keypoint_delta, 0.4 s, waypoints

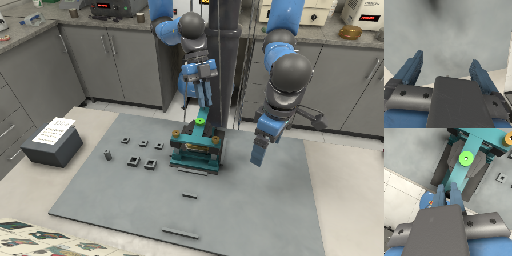R 38 420 568, 19 88 -44, -92 0 -39, 13. L 193 446 395, 0 100 0, 65 0 76, 94. Base. Camera 1445, 0 68 73, 100 1 0

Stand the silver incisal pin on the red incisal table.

R500511500495501498505501502 L500500500 B500500500
